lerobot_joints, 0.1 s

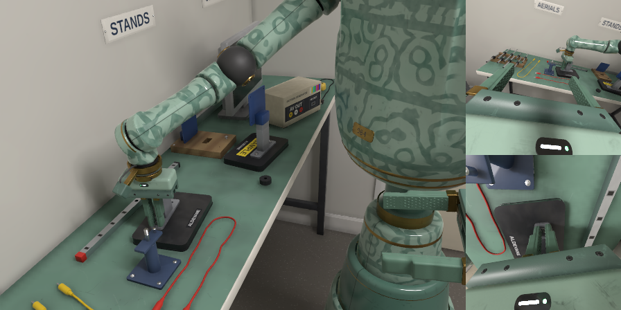R joints 54 11 -54 46 75 -98 -2, 551 -167 35, -1 0 -100, 85 -52 0, 9. L joints -44 48 22 127 -53 32 -99, 344 292 257, 74 -67 -12, -67 -74 -2, 110. Torso joints 449. Base. Camera 645 570 567, -32 -82 -47, -92 39 -7
{"right_j1.pos": 54.3, "right_j2.pos": 10.5, "right_j3.pos": -53.8, "right_j4.pos": 46.2, "right_j5.pos": 74.7, "right_j6.pos": -97.6, "right_j7.pos": -1.9, "right_grip.pos": 9, "left_j1.pos": -44.0, "left_j2.pos": 47.8, "left_j3.pos": 22.2, "left_j4.pos": 127.4, "left_j5.pos": -53.0, "left_j6.pos": 31.8, "left_j7.pos": -99.1, "left_grip.pos": 100, "t1.pos": 449.0, "forward.pos": 0.0, "left.pos": 0.0, "turn_left.pos": 0.0}

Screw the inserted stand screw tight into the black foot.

{"right_j1.pos": 54.3, "right_j2.pos": 10.6, "right_j3.pos": -53.9, "right_j4.pos": 46.3, "right_j5.pos": 74.7, "right_j6.pos": -97.6, "right_j7.pos": -3.4, "right_grip.pos": 0, "left_j1.pos": -44.0, "left_j2.pos": 47.8, "left_j3.pos": 22.1, "left_j4.pos": 127.3, "left_j5.pos": -53.0, "left_j6.pos": 31.9, "left_j7.pos": -99.1, "left_grip.pos": 100, "t1.pos": 449.0, "forward.pos": 0.0, "left.pos": -0.1, "turn_left.pos": 0.0}
